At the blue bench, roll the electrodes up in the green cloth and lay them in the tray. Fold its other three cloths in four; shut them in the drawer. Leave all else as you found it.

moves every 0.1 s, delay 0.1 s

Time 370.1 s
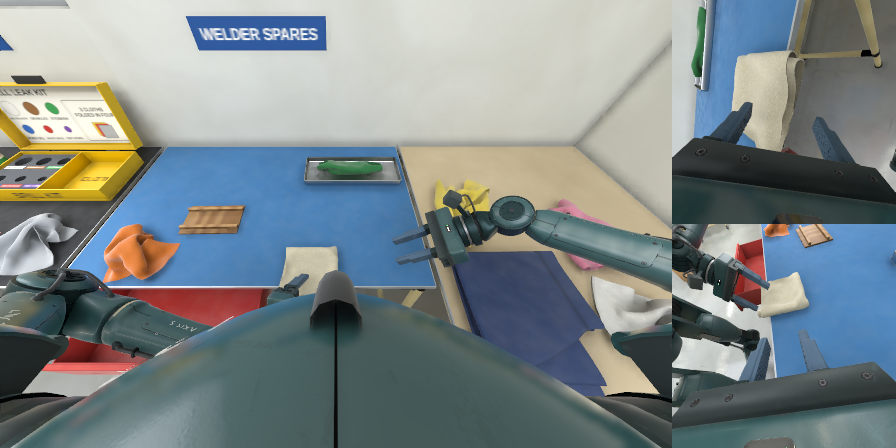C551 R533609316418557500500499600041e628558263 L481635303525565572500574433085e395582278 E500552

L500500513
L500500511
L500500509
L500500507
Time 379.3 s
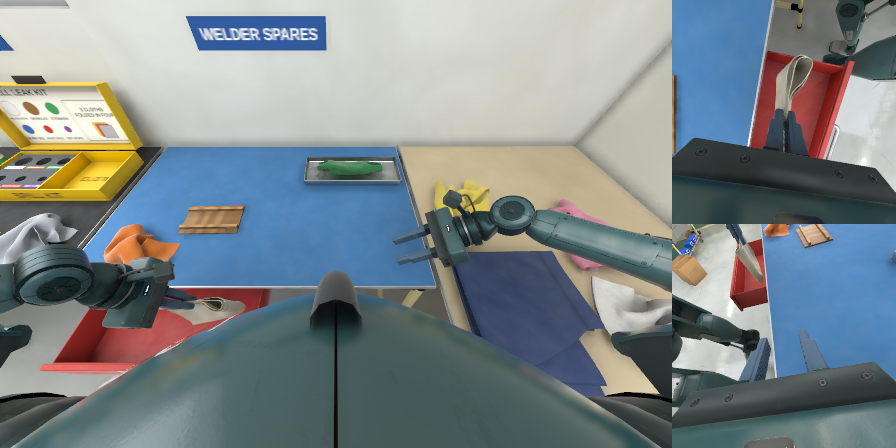C551 R533609316418557500500499600041e628558263 L423623292525595520501520402004e365535232 E500552

L500524506512500500500
L500520507512500500500
L500516507511500500500
L500513508509500500500
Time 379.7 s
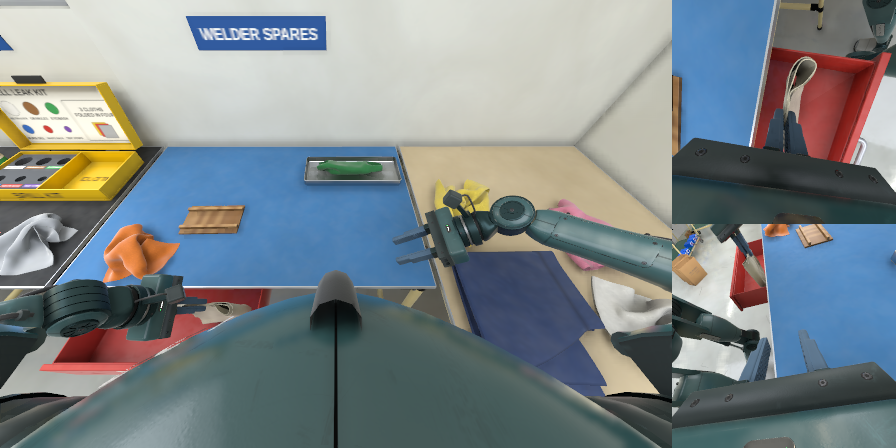C551 R533609316418557500500499600041e628558263 L423631294526591534500535406004e365536234 E500552

L499510506507500500500
L500506504505500500500
hold
L500500501
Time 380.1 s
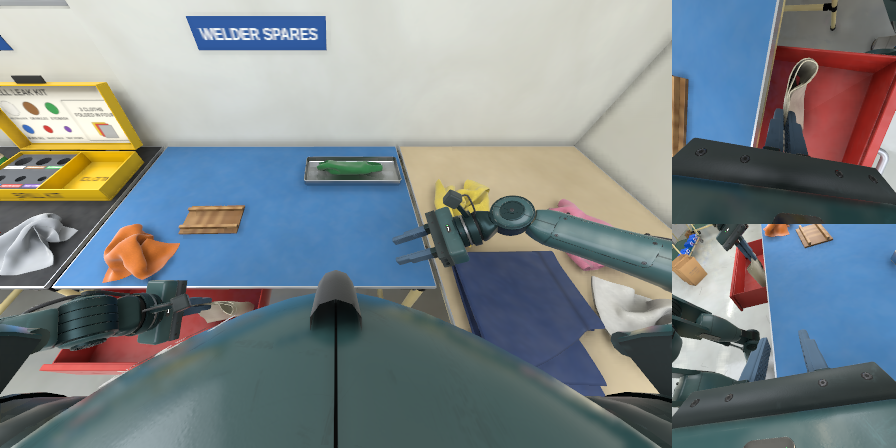C551 R533609316418557500500499600041e628558263 L423635296526587542501543410004e365539236 E500552

L500500501501500500500
hold
hold
hold
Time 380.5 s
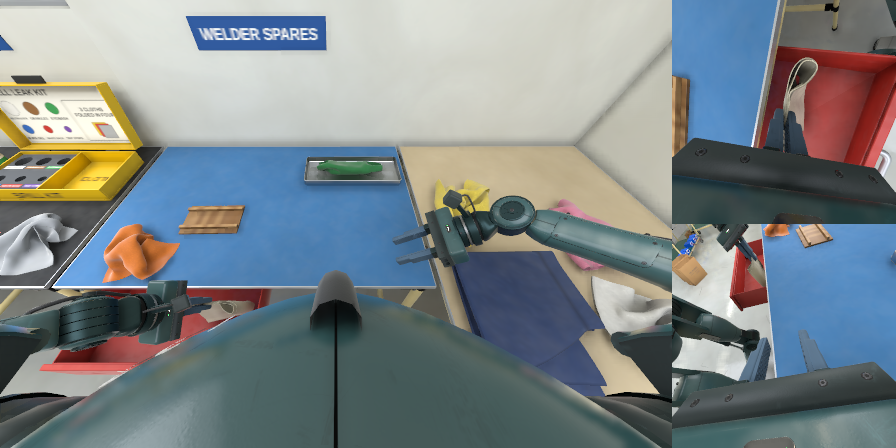C551 R533609316418557500500499600041e628558263 L423635296526587542501544410004e365539236 E500552

hold
L499500502502500500500
L499500505505500500500
L500500506508500500500
L501501506509500500500
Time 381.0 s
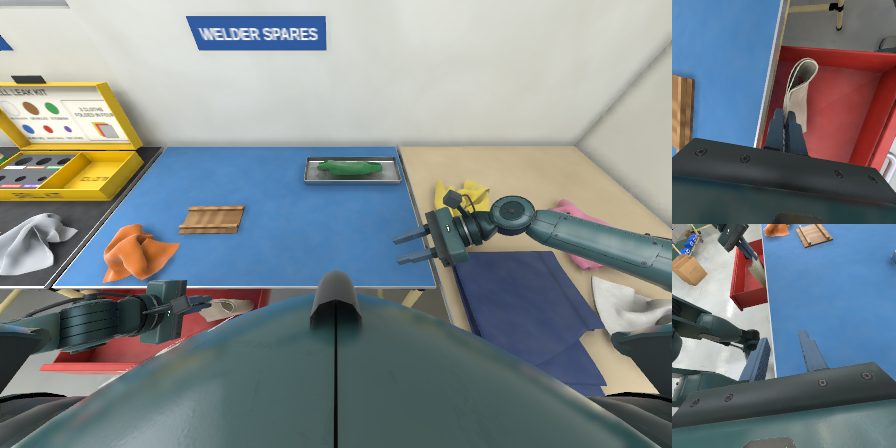C551 R533609316418557500500499600041e628558263 L423635298526585547501548412004e365539237 E500552

L500504504508500500500
L500506501506500500500
L500510498504500500500
L500513495
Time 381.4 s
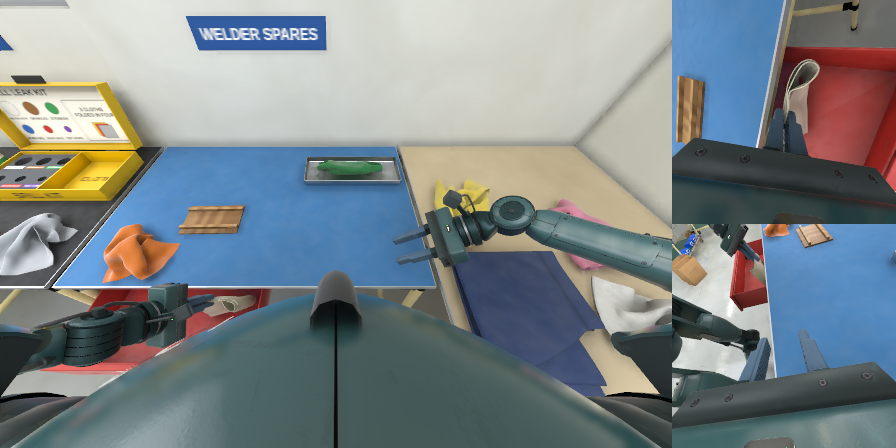C551 R533609316418557500500499600041e628558263 L423638299525579555500557418004e365541239 E500552

L500511492498500500500
L500509489496500500500
L500507486495500500500
L500506484495500500500
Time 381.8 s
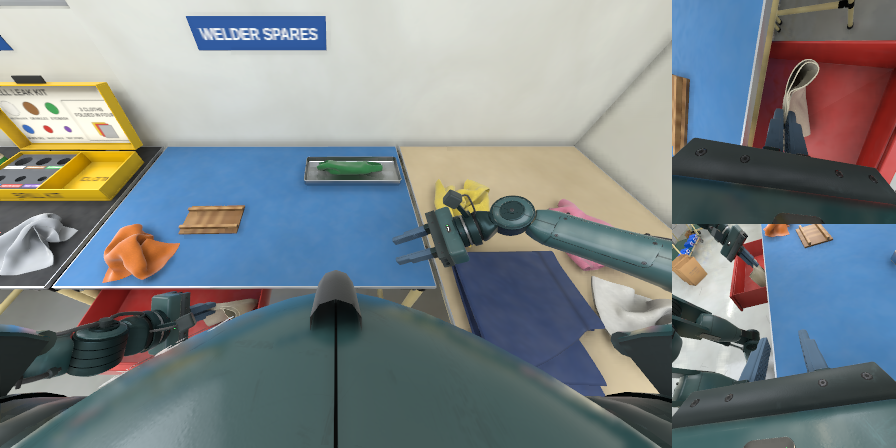C551 R533609316418557500500499600041e628558263 L423642295526581553501554416004e365542240 E500552

L500505484494500500500
L500506484493500500500
L500506484491500500500
L500506484490500500500
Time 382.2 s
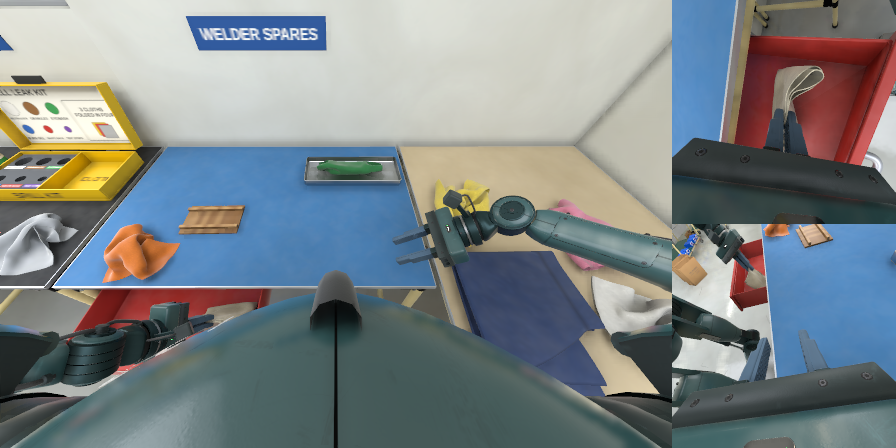C551 R533609316418557500500499600041e628558263 L423644288526586545501546411004e365542239 E500552

L500507485490500500500
L500508486490500500500
L500509487490500500500
L500509488490501500500
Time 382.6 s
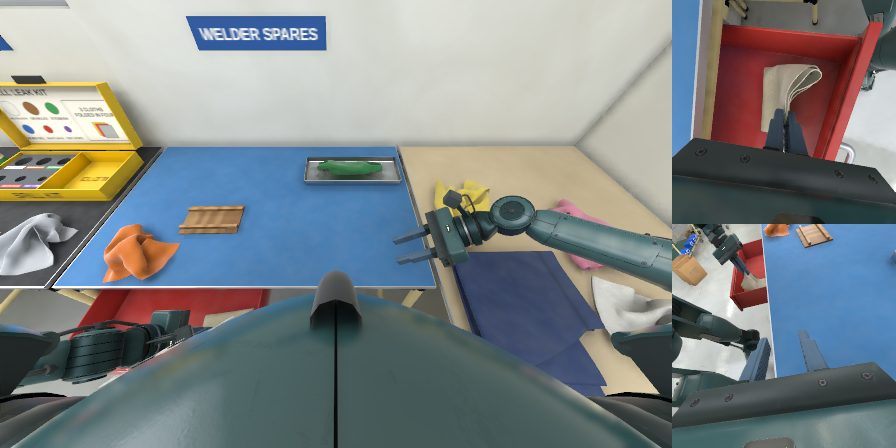C551 R533609316418557500500499600041e628558263 L423647282526591532501532405004e365542239 E500552

L500510490491501500500
L500509492492500500500
L500507494494500500500
L500505496495500500500
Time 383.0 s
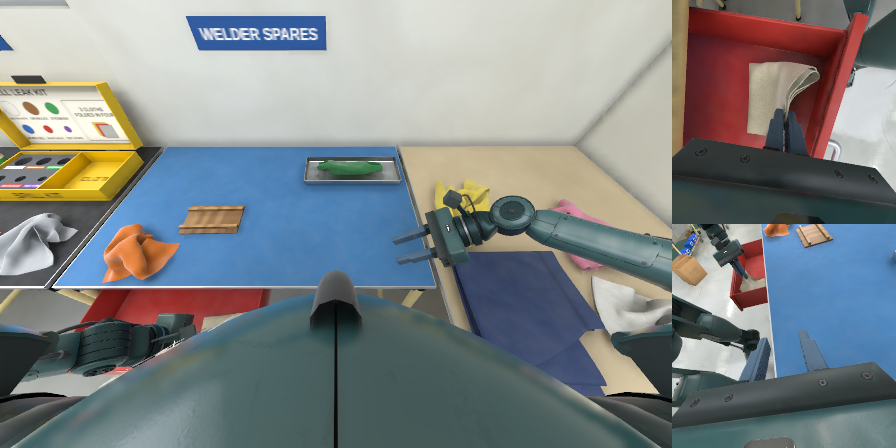C551 R533609316418557500500499600041e628558263 L423651278526595519500520402004e366544241 E500552

hold
hold
hold
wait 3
L500506497496500500500
